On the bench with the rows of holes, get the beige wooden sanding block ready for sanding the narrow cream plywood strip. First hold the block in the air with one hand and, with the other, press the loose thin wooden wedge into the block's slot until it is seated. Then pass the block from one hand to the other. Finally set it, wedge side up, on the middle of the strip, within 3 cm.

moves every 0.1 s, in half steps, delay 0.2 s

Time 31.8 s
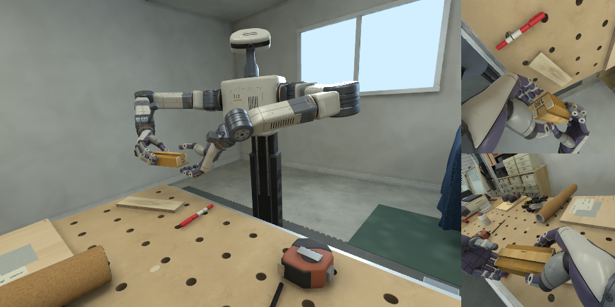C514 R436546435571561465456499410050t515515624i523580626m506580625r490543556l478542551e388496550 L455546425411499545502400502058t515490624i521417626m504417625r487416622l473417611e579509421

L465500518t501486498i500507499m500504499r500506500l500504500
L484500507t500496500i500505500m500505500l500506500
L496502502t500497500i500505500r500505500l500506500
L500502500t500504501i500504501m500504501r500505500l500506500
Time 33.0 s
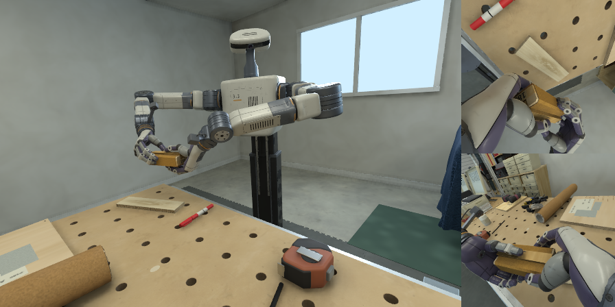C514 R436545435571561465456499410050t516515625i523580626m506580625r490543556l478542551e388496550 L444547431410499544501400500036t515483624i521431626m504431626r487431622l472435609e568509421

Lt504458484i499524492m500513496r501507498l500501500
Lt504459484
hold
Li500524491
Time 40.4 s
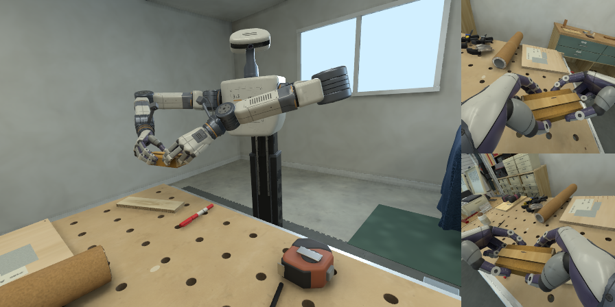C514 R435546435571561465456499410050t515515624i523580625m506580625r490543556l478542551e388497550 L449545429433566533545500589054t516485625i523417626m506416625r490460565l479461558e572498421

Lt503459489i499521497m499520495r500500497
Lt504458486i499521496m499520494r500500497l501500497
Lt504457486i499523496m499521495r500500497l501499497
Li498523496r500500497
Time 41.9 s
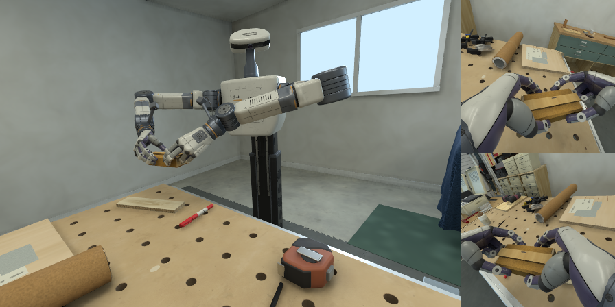C514 R435546435571561465456499410056t515512625i523583626m507583625r490543556l478542551e388497550 L449546428433566533545500589050t515484624i523419625m507419625r490459557l478459552e572498421

R498498502t500501500i500497500m500497500r500500504l500499503
R484486507r500500504
R467468516r500500502l500500502 L496500500
R449448525r500500502 L482506497500496500500
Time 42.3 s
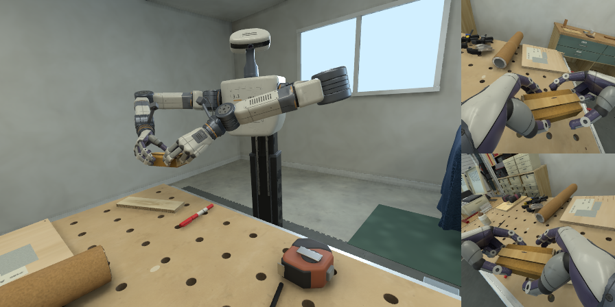C514 R435546435571561465456499410075t515502624i523592625m507592625r490541562l478540556e388497550 L449546428433567533545500589050t515484624i523419625m507419625r490457556l478458551e572498421

R442438531t500501500 L462516492500492500500
R442436531r500499501l501500502 L437528487500490500500e436524504
R445442527r500499501 L425540484500488500500e420526508
R457454520 L427558486502488498500e423540512
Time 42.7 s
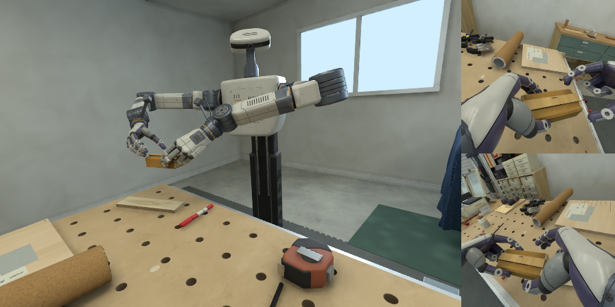C514 R429539438571561465456499410073t515502624i523590626m507590625r490541564l478539558e388497558 L447546428433566532544500590050t515484624i523419625m507419625r490457556l478458551e569500421

R471466514r500500501 L441570491502490498500e433556516
R484480507 L464572496500494500500e455560515
R496492502 L480568499e475554511
L492558500
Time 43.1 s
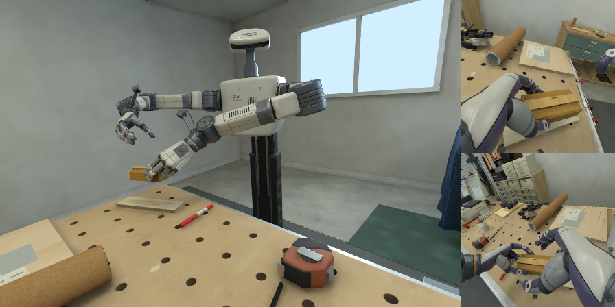C514 R419529443571561465456499410072t515503624i523590626m507590625r490540566l479539559e388497565 L433555425431567528537499593050t515484624i523419625m507419625r490457556l478458551e554507423

L494540500
L496522502
L498508502500498500500
hold
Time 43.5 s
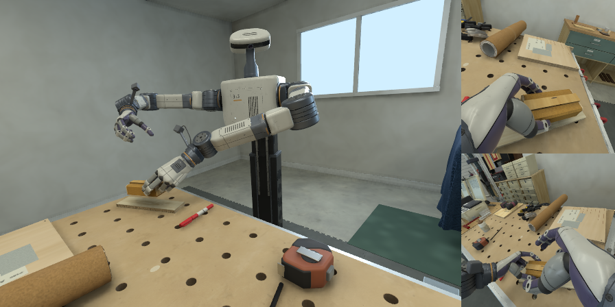C514 R418527444571561465456499410072t515503624i523590626m507590625r490540566l479539560e388497565 L429569425431567527535499594050t515484624i523419625m507419625r490457556l478458551e551516425

hold
hold
L502516500502500502500
L502532502502498502500
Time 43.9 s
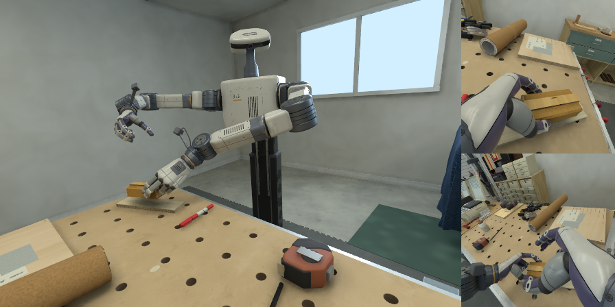C514 R418527444571561465456499410072t515503624i523590626m507590625r490540566l479539560e388497565 L429570425431567526535499594050t515484624i523419625m507419625r490457556l478458551e550517425

L502540502502498502500
L500532502502498502500
L500524500
L500518502
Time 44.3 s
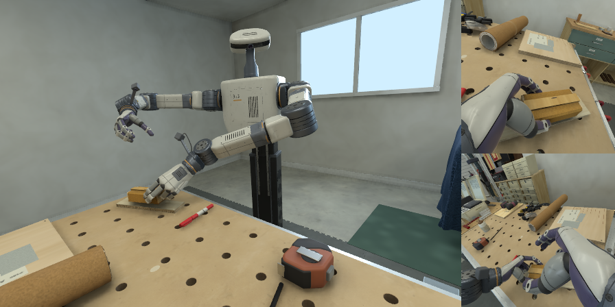C514 R418527444571561465456499410072t515503624i523590626m507590625r490540566l479539560e388497565 L429574426430566526534499594050t515484624i523419625m507419625r490457556l478458551e550521426

hold
L502504500
hold
hold
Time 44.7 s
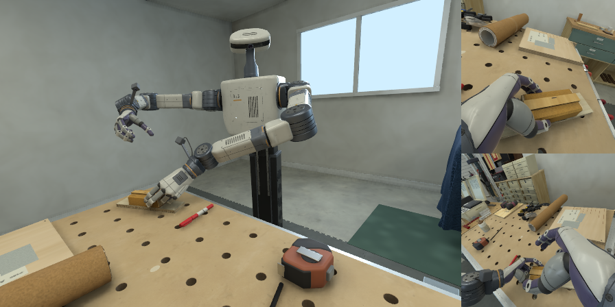C514 R418527444571561465456499410072t515503624i523590626m507590625r490540566l479539560e388497565 L429578426429566526534498594050t515484624i523419625m507419625r490457556l478458551e550524427

Lt502477495i499512499m499511498
Lt499500500i499500500m500501500
Lt500502500i500498500m500498500
Lt500504500i500496500m500496500
Lt500513499i500490500m500490500r500501502l500501501
Lt500513499i500489500m500488500r500500504l500500503
Lt500508500i500495500m500495500r500501504l500501503
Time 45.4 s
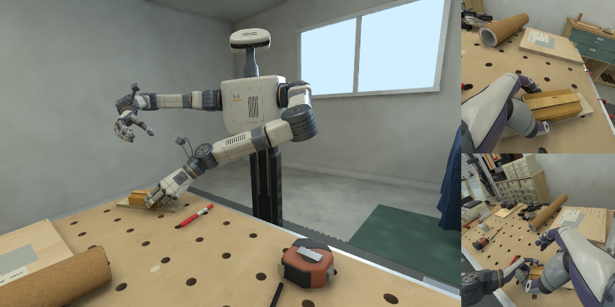C514 R418527444571561465456499410072t515503624i523590626m507590625r490540566l479539560e388497565 L429578426429566526534498594056t515487624i524416625m507416625r490457556l478458551e551524427

Lt500501500i500502500m499502500r500502506l501503504
L506488498t500508501i500494500m499494500r500502505l501502505
L516466495r500500503
L531438488m500493500r500500502
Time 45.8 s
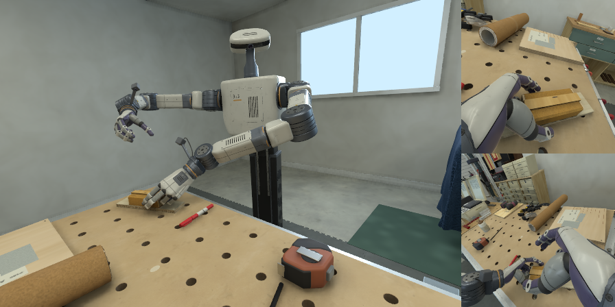C514 R418527444571561465456499410072t515503624i523590626m507590625r490540566l479539560e388497565 L429578426429566526534498594075t515498624i524408626m507408625r490458561l478460555e551524427

L547418483r500500502l500500502e551432475
L557414479e559426477
L557422481t500499500
L549436483
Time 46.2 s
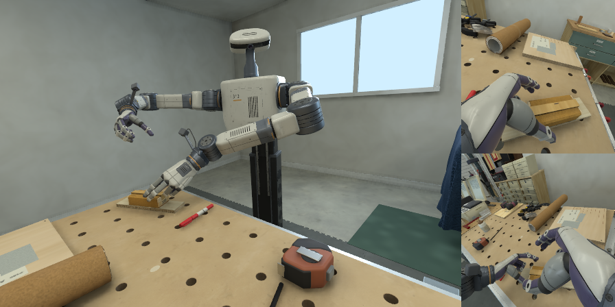C514 R418527444571561465456499410072t515503624i523590626m507590625r490540566l479539560e388497565 L435568424429566526533498594090t515506625i524401626m506401625r490459565l479461559e556517424

L537450486
L524466491
hold
hold
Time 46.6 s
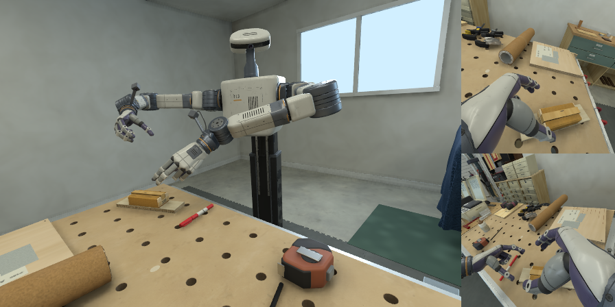C514 R418527444571561465456499410072t515503624i523590626m507590625r490540566l479539560e388497565 L444555420429566526533498594089t515505625i524401626m506401625r490459566l478461560e567506421

hold
L500500500
hold
hold
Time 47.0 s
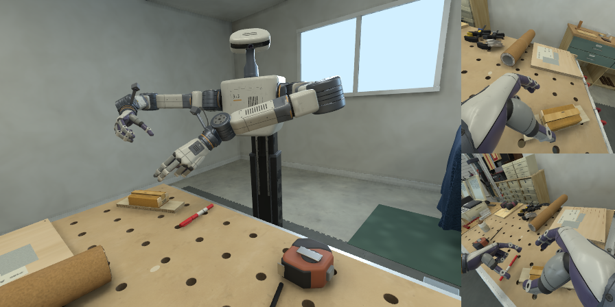C514 R418527444571561465456499410072t515503624i523590626m507590625r490540566l479539560e388497565 L446553420429566526534498594089t515505625i524401626m506401625r490459566l478461560e568505421

hold
hold
hold
hold
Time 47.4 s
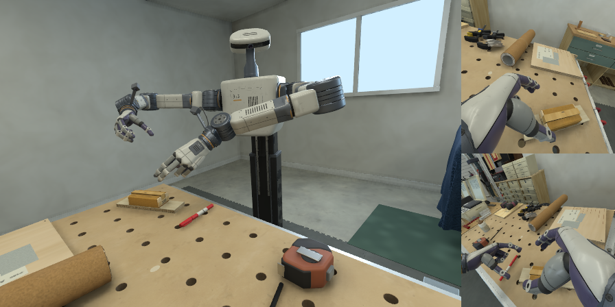C514 R418527444571561465456499410072t515503624i523590626m507590625r490540566l479539560e388497565 L446553420429566526534498594089t515505625i524401626m506401625r490459566l478461560e568505421

hold
hold
hold
hold
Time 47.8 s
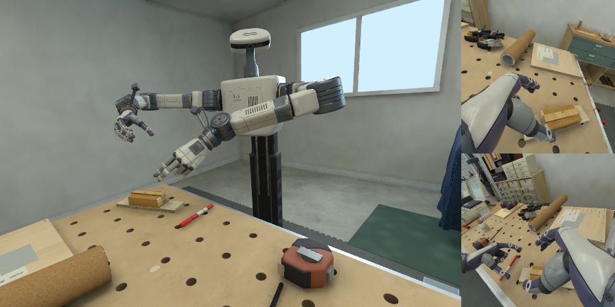C514 R418527444571561465456499410072t515503624i523590626m507590625r490540566l479539560e388497565 L446553420429566526534498594089t515505625i524401626m506401625r490459566l478461560e568505421

done
